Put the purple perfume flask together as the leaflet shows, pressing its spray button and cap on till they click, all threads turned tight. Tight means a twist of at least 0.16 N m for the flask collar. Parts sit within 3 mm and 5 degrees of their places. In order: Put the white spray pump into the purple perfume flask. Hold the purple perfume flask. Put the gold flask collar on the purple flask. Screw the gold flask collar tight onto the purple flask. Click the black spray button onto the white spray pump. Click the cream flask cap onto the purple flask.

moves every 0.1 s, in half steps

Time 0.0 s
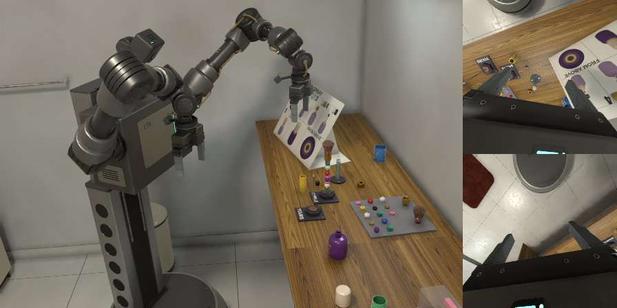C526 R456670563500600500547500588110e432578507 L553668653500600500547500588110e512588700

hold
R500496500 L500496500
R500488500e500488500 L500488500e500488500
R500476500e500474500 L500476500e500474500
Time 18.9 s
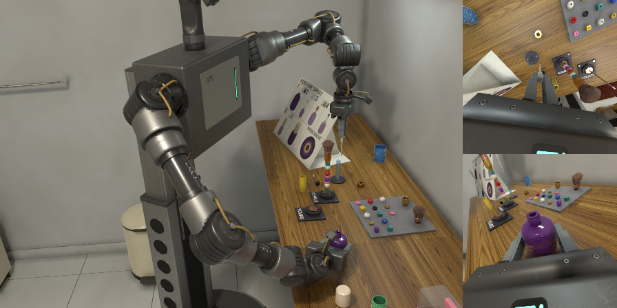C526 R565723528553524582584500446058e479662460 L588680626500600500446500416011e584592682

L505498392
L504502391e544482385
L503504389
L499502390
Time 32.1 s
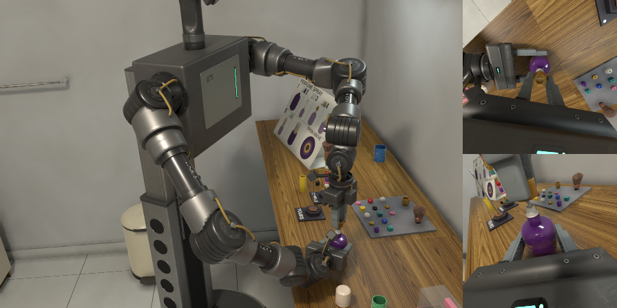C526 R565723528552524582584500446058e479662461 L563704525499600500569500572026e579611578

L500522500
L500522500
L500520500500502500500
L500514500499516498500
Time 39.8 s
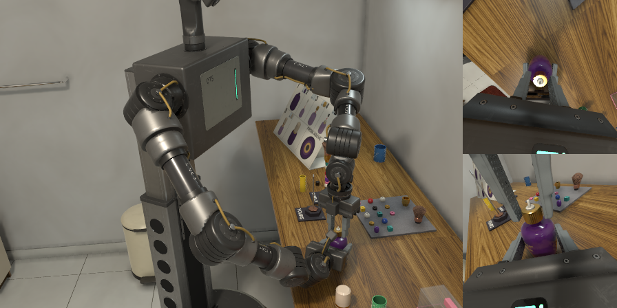C526 R565723528553524582584500446058e479662460 L563712524500600500578500438036e578618578

L500500500500394500500e500498500
L499500503500394500500e500500500
L500498500500392500500e500496500
L500500500500394500500e501500502
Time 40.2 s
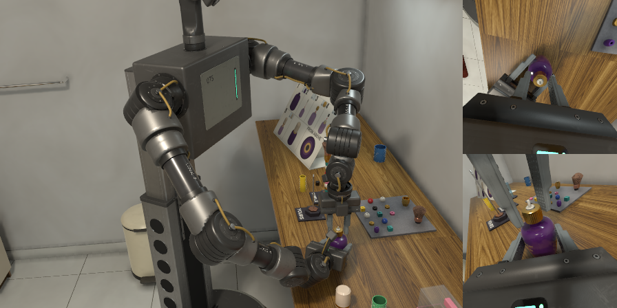C526 R565723528553524582584500446058e479662460 L563712525500600500600500510036e578618578

L500500500500402500500e500500500
L501500502500420500500
L501500502500444500500
L500500500500474500500
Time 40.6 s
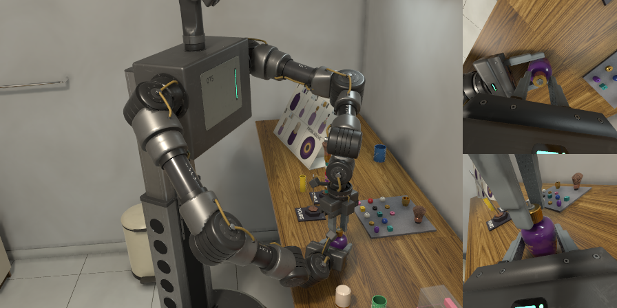C526 R565723528553524582584500446058e479662460 L563712525500600500582500557036e578619578

L500500500
L500500500500500500500
L500500500
L500500500500500500475
hold
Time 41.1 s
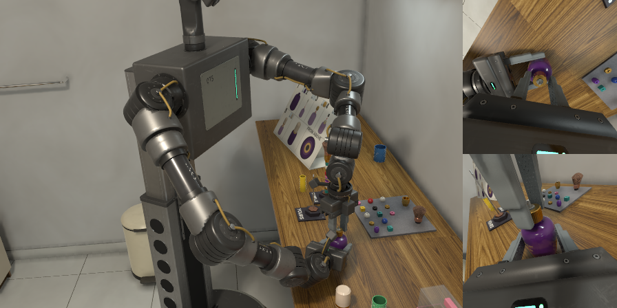C526 R565723528553524582584500446058e479662460 L563712525500600500582500558036e578620578

hold
hold
L500500500500514500500
L500500500500540500500
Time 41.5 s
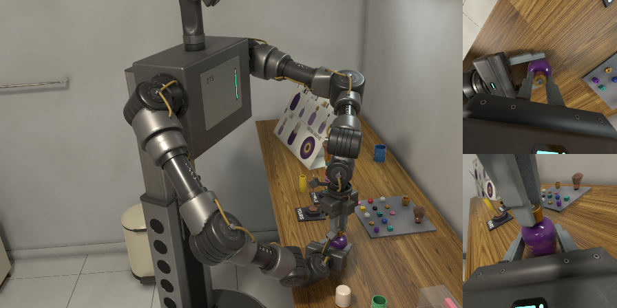C526 R565723528553524582584500446058e479662460 L563712525500600500584500555026e578620578

L500500500500570500500e500476494
L500500500500594500500
L500500500500606500500
L500500500500612500500
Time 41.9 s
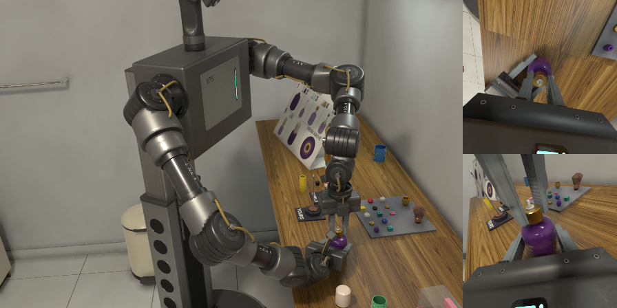C526 R565723528553524582584500446058e479663460 L563712525500600500600500497026e578615576

L500498500500614500500e494464489
L498498501500612500500
L498498501500612500500
L498498501501614502500
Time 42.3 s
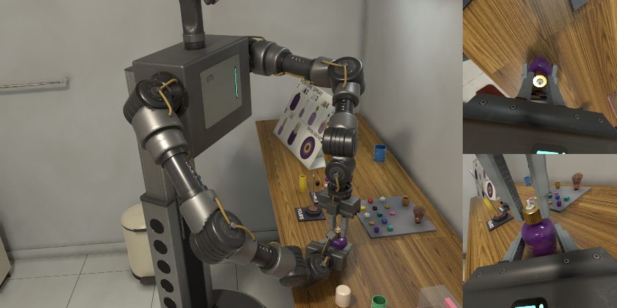C526 R565723528553524582584500446058e479662461 L563712525500600500567500426026e577608574

L498498501501612502500e490466482
Re499504496 L498498501500612500500e492476488
L498498501500612500500e498492494
L500498500500612500500e499496496
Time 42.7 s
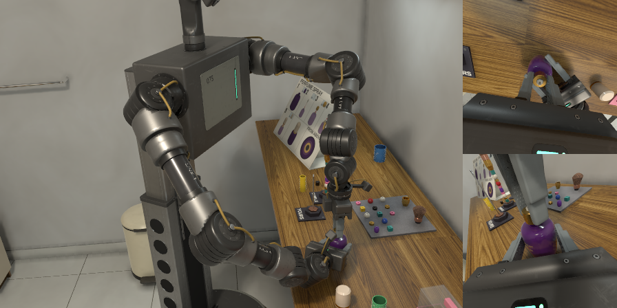C526 R565723528553524582584500446058e479662460 L563712525500600500492500400026e575604572

L500498500500612500500e499500498
L500498500500612500500e500502500
L498498501500612500500e501500497
L498498501500612500500e501500497
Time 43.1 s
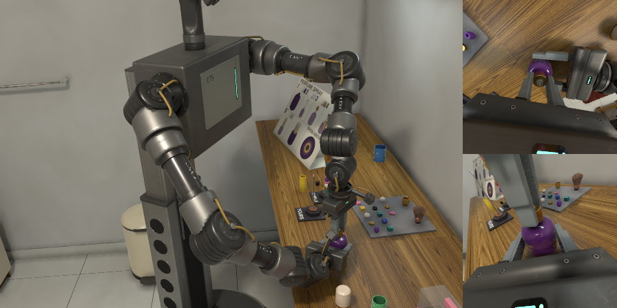C526 R565723528553524582584500446058e479662460 L563712524500600500423500436026e575604572

L498498501500614500500e500500500
L500498500500612500500e499498498
L501498502500612500500e500498500
Re499504498 L499498503500612500500e503500501
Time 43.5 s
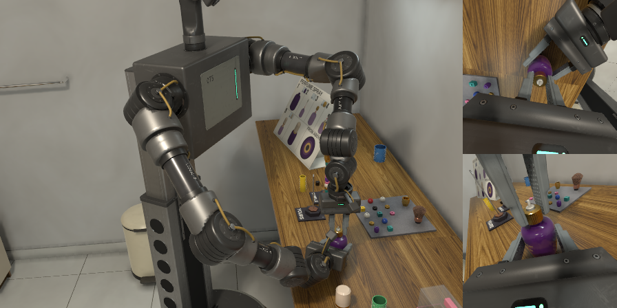C526 R565723528553524582584500446058e479663460 L563712524500600500401500512026e575604571

Re499500503 L500496500500612500500e500498500
L500496500500612500500e500498500
Re501502502 L498496501500612500500e501500502
L498496501500614500500e500498500
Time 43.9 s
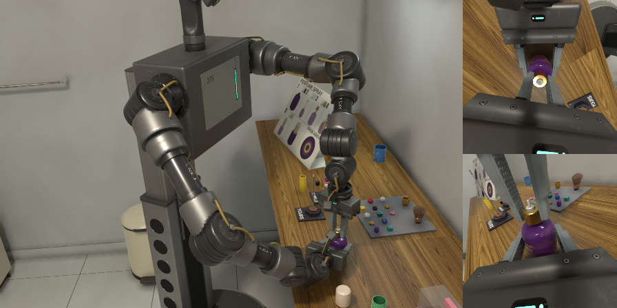C526 R565723528553524582584500446058e479663460 L563712525500600500440500580026e575604572

L500496500500614500500
L500496500500612500500
L500496500500604500500
L498496501500584500500
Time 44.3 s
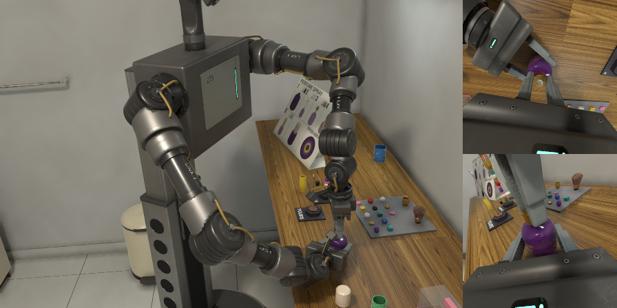C526 R565723528553524581584500446058e479663460 L563712524500600500515500599026e573600569

L498496501500558500500
hold
hold
hold
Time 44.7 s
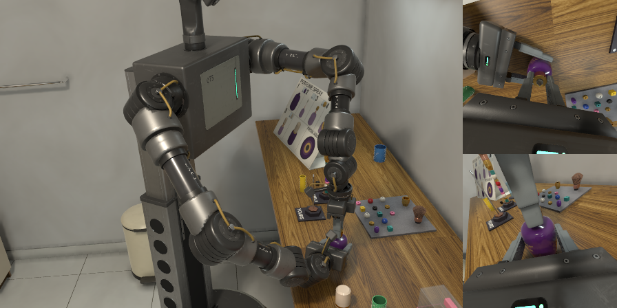C526 R565723528553524582584500446058e479663460 L563712525500600500539500592026e572599568

hold
hold
L498492501
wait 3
L498494501499502503511
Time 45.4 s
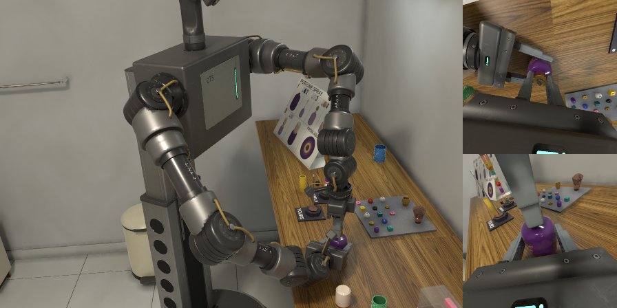C526 R565723528552524582584500446058e479662460 L563712525501600500539499592026e572598568

hold
L500494500500500500500
L501500502
L501502502500492500500
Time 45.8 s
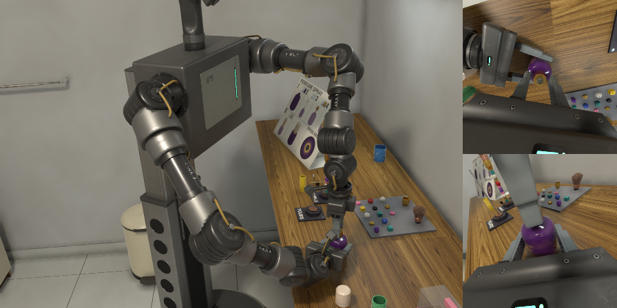C526 R565723527553524582584500446058e479663460 L563711524500600500539500592037e572598568

L501504502500476500500
L500504500500458500500
L500502500500444500500
L500500500500426500500
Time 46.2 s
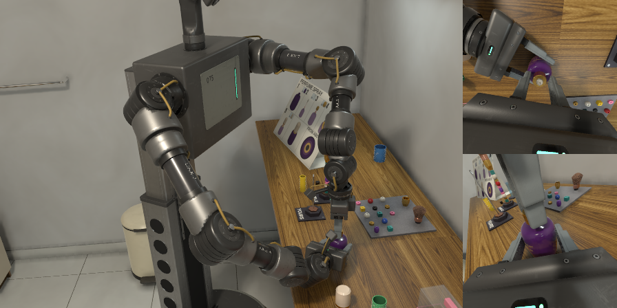C526 R565723527553524582584500446058e479663460 L563712525500600500514500599037e573600570

L500500500500406500500
L500500500500392500500
L501500502500388500500
L501500502500386500500
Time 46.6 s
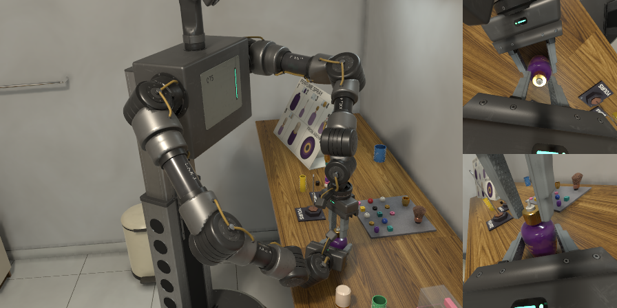C526 R565723527553524582584500446058e479663460 L563712524500600500444500583037e576606573

L500500500500388500500
L500500500500386500500
L500500500500386500500
L500500500500388500500
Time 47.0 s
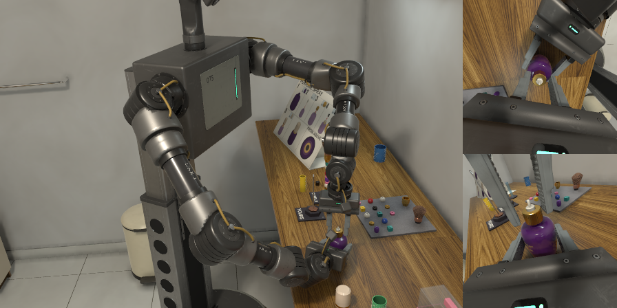C526 R565723527553524582584500446058e479663460 L563712525500600500401500516037e578613576

L500500500500388500500
L500500500502388499500
L500500500502386499500e499514503
L498500501500386500500e500504500
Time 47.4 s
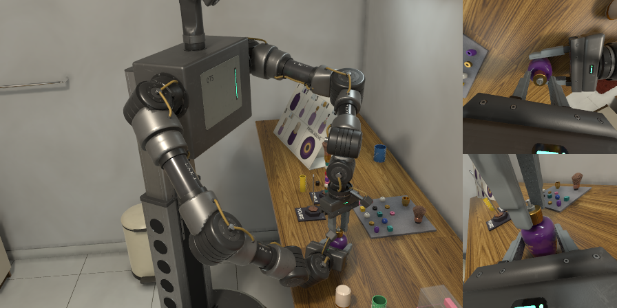C526 R565723527553524582584500446058e479663460 L563712525500600500421500439037e578618578

L498500501499388498500e501502502
L501500502500386500500e500504500
L500500500500388500500e499498498
L500498500500388500500e500498500
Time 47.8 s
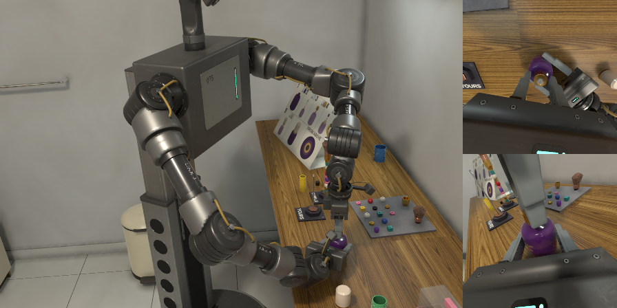C526 R565723527553524582584500446058e479663460 L563712525500600500480500402037e578618578

L498498501500386500500e499498498
L500500500500386500500e499498498
L500500500500386500500e499498498
L500500500500386500500e500502500
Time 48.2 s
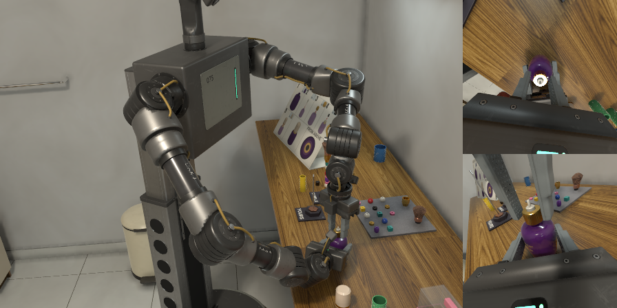C526 R565723528553524582584500446058e479663460 L563712524500600500558500418037e578618578

L501500502500388500500e501504502
L501500502500386500500e500502500
L500498500500386500500e500500500
L500500500500396500500e499496496
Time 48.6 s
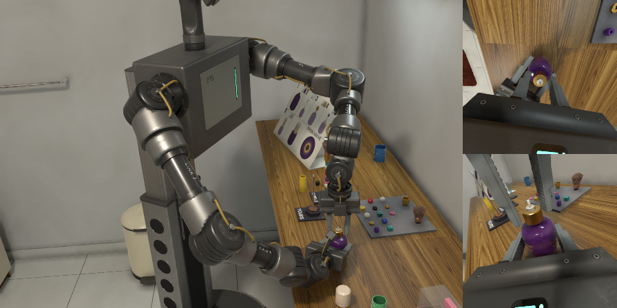C526 R565723528553524582584500446058e479663460 L563712525500600500600500496037e578619578

L498500501500414500500
L500500500500442500500e500502500
L500500500500472500500
hold
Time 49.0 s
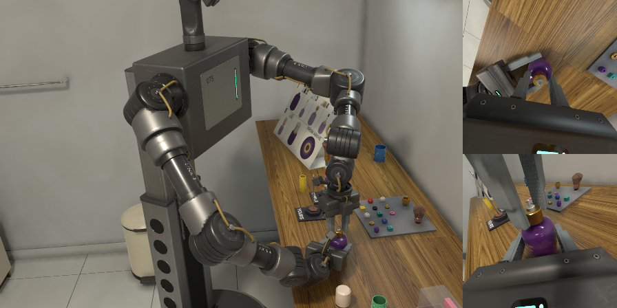C526 R565723528553524582584500446058e479663460 L563712525500600500592500540037e578619578

hold
hold
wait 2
L501504502
hold
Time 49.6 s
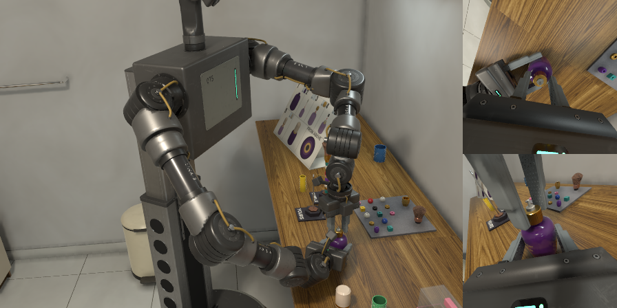C526 R565723528553524582584500446058e479663460 L563712525500600500592500540037e578619578

hold
hold
L500500500500500500475
hold
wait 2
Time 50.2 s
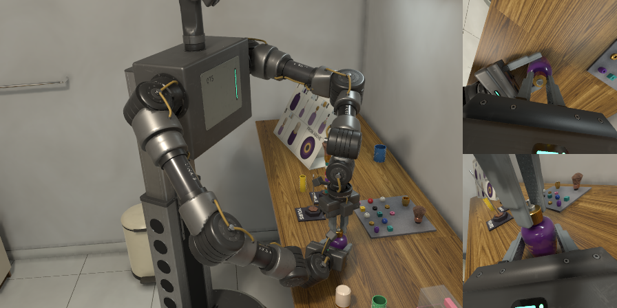C526 R565723528553524582584500446058e479663460 L563712525500600500592500540026e578619578

hold
hold
L500500500500504500500
L500500500500526500500
L500500500500554500500
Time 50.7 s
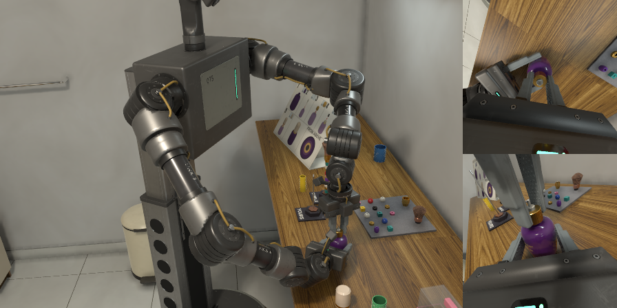C526 R565723528553524582584500446058e479663460 L563712525500600500594500533026e578619577

L500498500500580500500
L500498500500598500500
L500498500500608500500e496466489
L498498501500610500500
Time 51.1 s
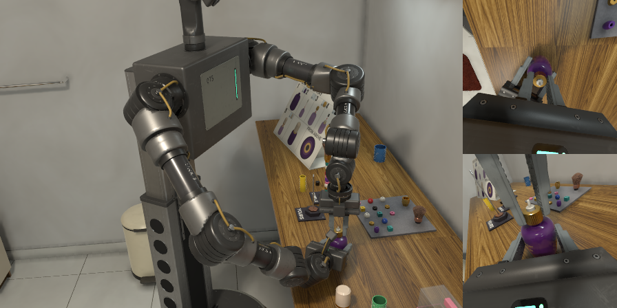C526 R565723528553524582584500446058e479663460 L563712525500600500598500478026e578614576

L498498501500610500500
L498498501500608500500
L498498501501608502500e492468484
Re503498497 L498498501501610502500
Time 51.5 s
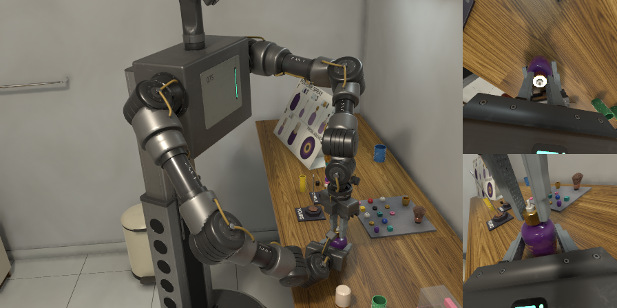C526 R565723528553524582584500446058e479663460 L563712525500600500554500416026e576608574

L498498501500610500500e492476490
L500498500500610500500
L500498500500608500500e498496494
L498498501500610500500e502504499
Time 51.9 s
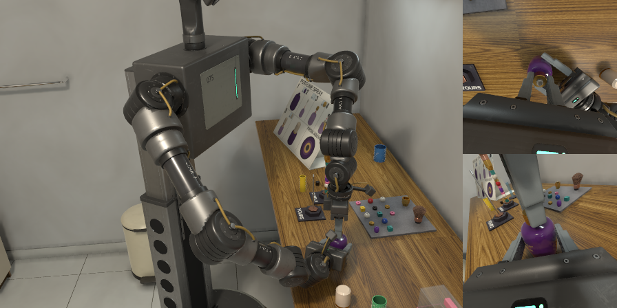C526 R565723528553524582584500446058e479662460 L563712525500600500469500405026e575604572

L498498501500610500500e502502499
L500498500500610500500e500500500
L500498500500608500500e499496496
L499498503500610500500e500498500
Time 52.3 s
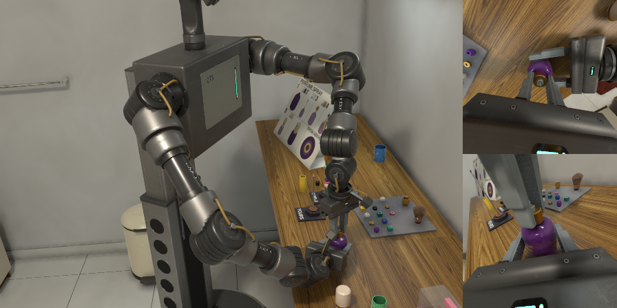C526 R565723528553524582584500446058e479662460 L563712524500600500416500446026e575604571

L499498503500610500500e503504503
L501496502500610500500e502498499
Re501496502 L501496502500608500500e500498500
L498496501500608500500e503504501
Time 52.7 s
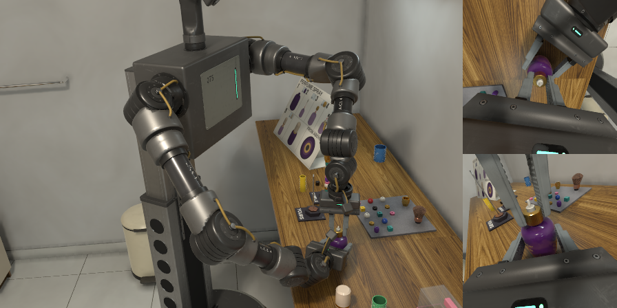C526 R565723528553524582584500446058e479662460 L563712525500600500405500531026e575604572

L498498501500610500500
L500496500500610500500e499494498
L500496500500608500500e502500499
L501496502500608500500
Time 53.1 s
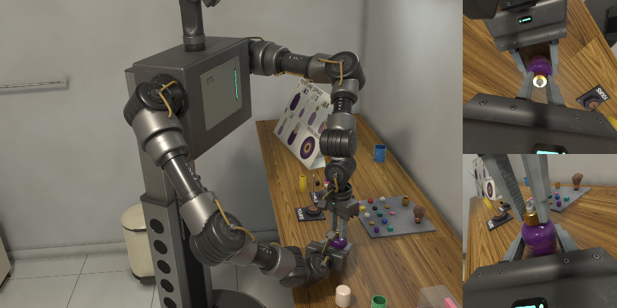C526 R565723528553524582584500446058e479662460 L563712524500600500455500589026e575605572

L501496502500610500500e495482491
L499496503500606500500
L498496501500592500500
L500496500500570500500
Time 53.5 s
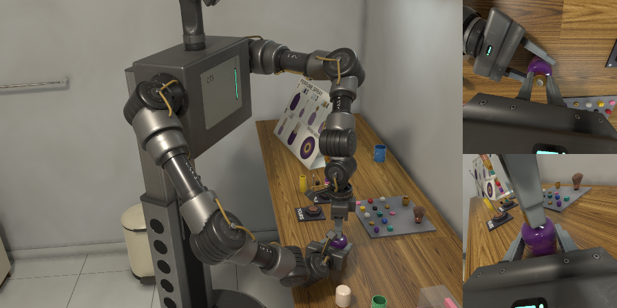C526 R565723528553524582584500446058e479662460 L563713525500600500527500596026e573601570

L500496500502542499500
hold
L500496500500502500500
hold
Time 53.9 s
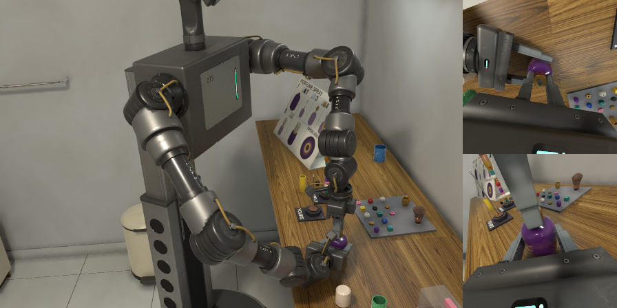C526 R565723528553524582584500446058e479662460 L563713525500600500544500590026e572599569

L498496501500500500511
hold
hold
hold
L501500502500496500500
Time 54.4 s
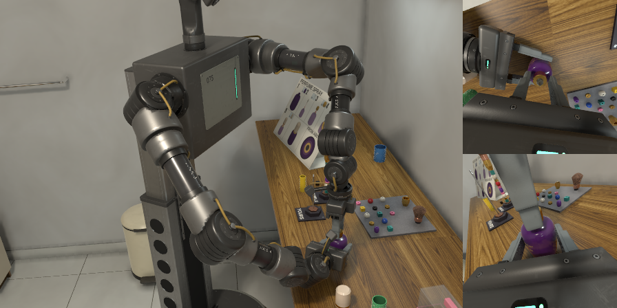C526 R565723528553524582584500446058e479662460 L563712525500600500544500590037e572599569

L501502502500484500500
L500504500500468500500
L500502500500452500500
L500500500500440500500
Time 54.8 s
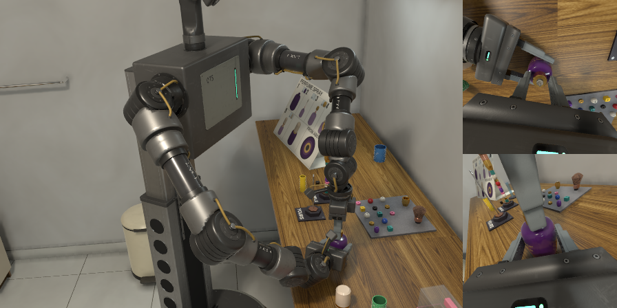C526 R565723528553524582584500446058e479662460 L563712525500600500525500597037e573601570

L501500502500422500500
L500500500500404500500
L500500500500396500500
L500500500500394500500
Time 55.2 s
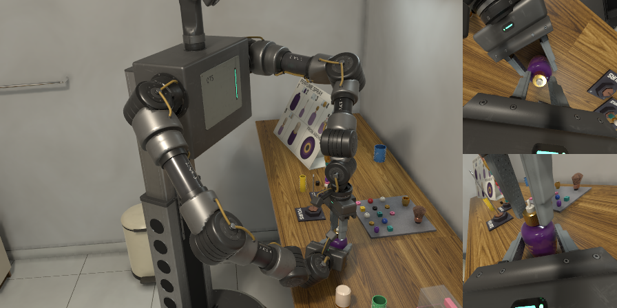C526 R565723528553524582584500446058e479662460 L563712525500600500470500596037e576606572

L498500501500394500500
L500500500500396500500
L500500500500396500500
L500500500500394500500
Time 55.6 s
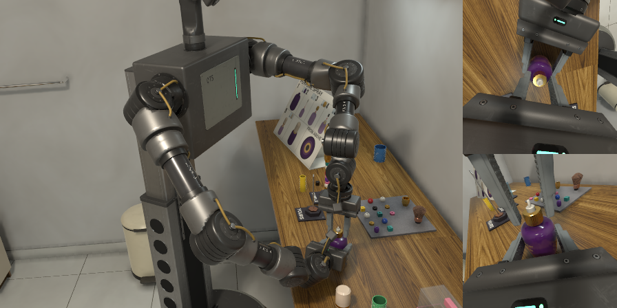C526 R565723528553524582584500446058e479662460 L563712525500600500413500549037e577612575

L500500500500394500500
L498500501500394500500
L500500500500394500500
L500500500502394499500e499516504
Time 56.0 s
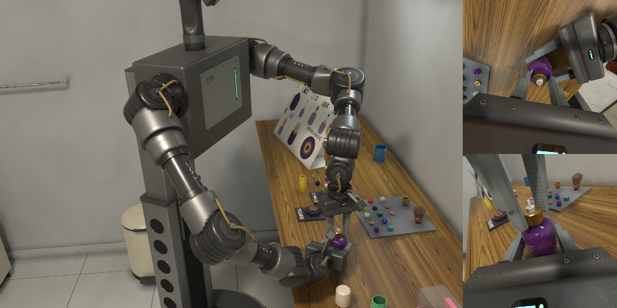C526 R565723528553524582584500446058e479662460 L563712525500600500406500465037e578619578

L500500500502396499500e497506499
L500500500500396500500e500502500
L500500500500396500500e500498500
L500500500500394500500e500502500
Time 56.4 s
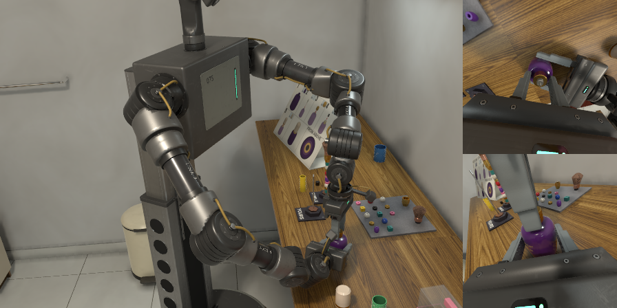C526 R565723528553524582584500446058e479662460 L563713525500600500447500415037e578619578

L500498500500394500500e499500498
L500500500500392500500e500498500
L500500500500394500500e499498498
L498500501500396500500e499502498
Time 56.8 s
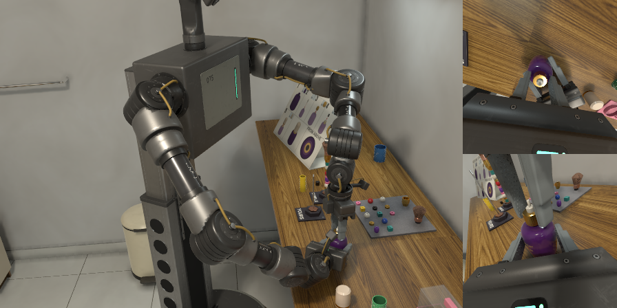C526 R565723528553524582584500446058e479662460 L563713525500600500530500405037e578619578

L500500500500394500500e500502500
L500500500500396500500e499496498
L501500502500412500500
L500498500500430500500e500504500
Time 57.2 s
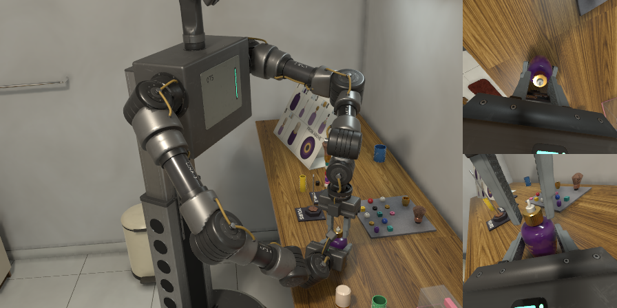C526 R565723528553524582584500446058e479662460 L563713524500600500581500442037e578619578

L501500502500460500500
L500500500
hold
hold
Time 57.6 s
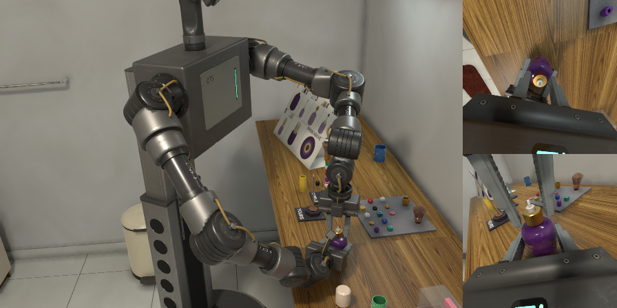C526 R565723528553524582584500446058e479662460 L563713525500600500593500463037e578620578

L500500500500500500475
hold
hold
hold
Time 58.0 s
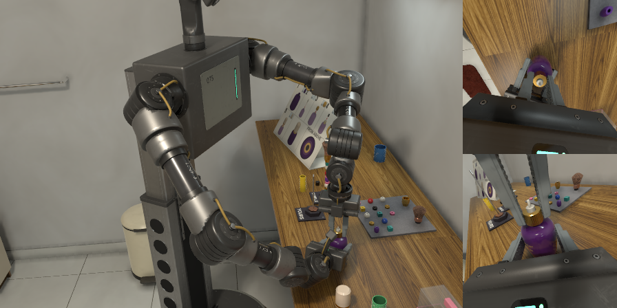C526 R565723528553524582584500446058e479662460 L563713524500600500593500463025e578620578

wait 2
L499500503500514500500
L499500503500540500500
L500500500500570500500
L500500500502594499500
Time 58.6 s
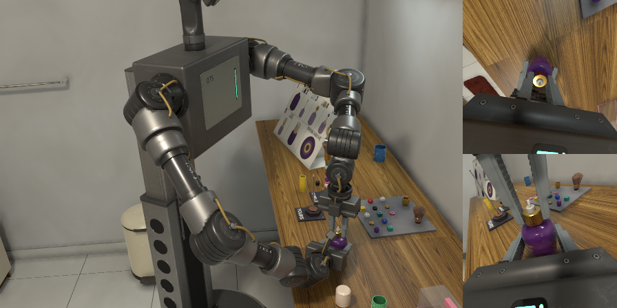C526 R565723528553524582584500446058e479662460 L563713525500600500580500440025e578618578

L498500501502610499500
L499500503500614500500e497466486
L499498503500612500500
L500498500500614500500
